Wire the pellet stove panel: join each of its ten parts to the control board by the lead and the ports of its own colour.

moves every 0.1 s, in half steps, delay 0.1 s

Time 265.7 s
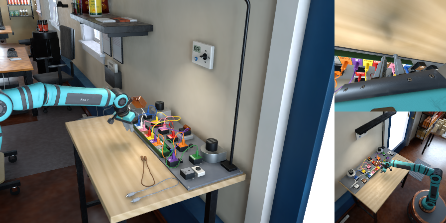C523 R452686611518593532415499552020

R531510327461520526500
R531510329463520526500
R529510328463522528500
R529512328465522529500
R531512329465520529500
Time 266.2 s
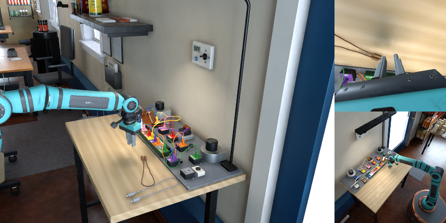C523 R458688574502600504424499565020

R530514331466520531500
R530512331468520531500
R530514333468520533500
R528514332470518532500
R528516334473518530500
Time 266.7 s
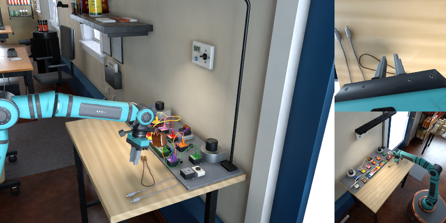C523 R465692537479596483435499576020

R526518348480514525500
R521518374485510518500
R513518409
R506514442
R501508468
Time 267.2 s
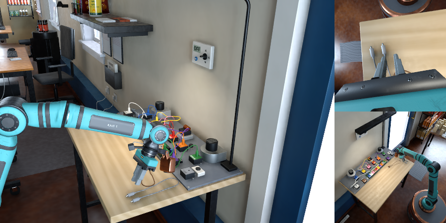C523 R469696509461588474443499582020

hold
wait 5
R498498502
hold
hold
hold
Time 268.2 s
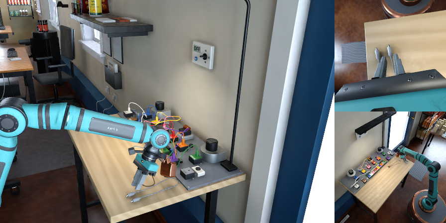C523 R470697503461588473443500582020

R485504493
R476512486
R470522483500502500500
R476528484
R484528489
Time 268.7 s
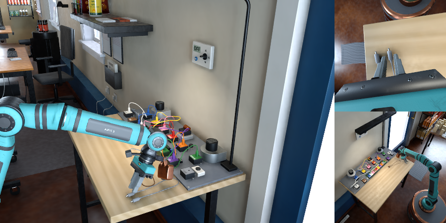C523 R467699501460588473443500582020

R491520494
hold
R496502499
hold
R498498500500500500479
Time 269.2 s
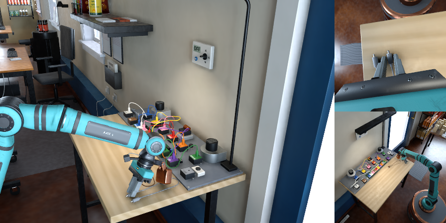C523 R465704500460588473443500582020

hold
hold
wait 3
R498474500
R498448500500500498500
R502412502503498494500
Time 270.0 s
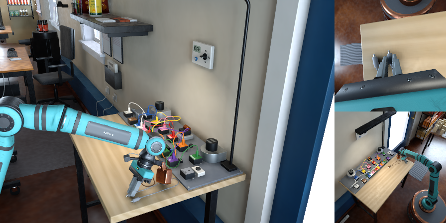C523 R465703500460587473443500582012

R508386503508498487500
R515362507518494477500
R521348508526492466500
R525340510531490459500
R526340513534490455500
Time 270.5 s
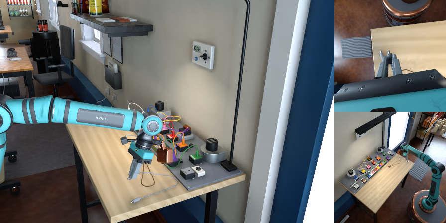C523 R468679501471594480441499581012

R528340513536490453500
R530340513538490454500
R530340513538490454500
R532340515540490456500
R530340515540490456500
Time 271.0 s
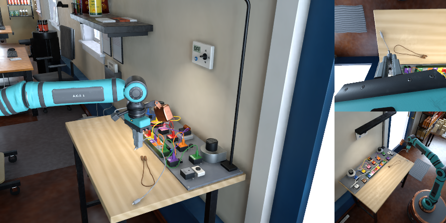C523 R475645504506600505435500576012

R528340517540490456500
R522340526542490456500
R512342538542490456500
R494352560543490459500
R473366579543490459500
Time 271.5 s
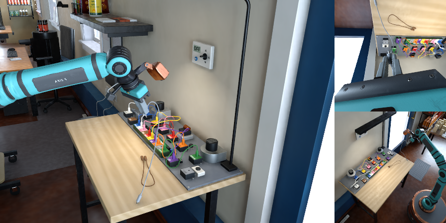C523 R481611509535587535429500571012

R449394601545490459500
R428420616545488461500
R410454625542488465500
R399482629538488470500
R395508630528490480500
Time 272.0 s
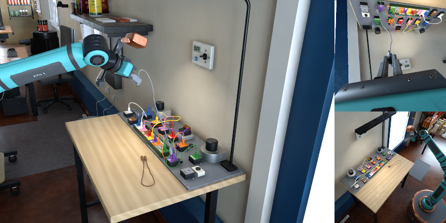C523 R471589530553558562424501565012

R393528630516492490500
R403558622507494497500
R413588607
R441622575
R473644542500498502500
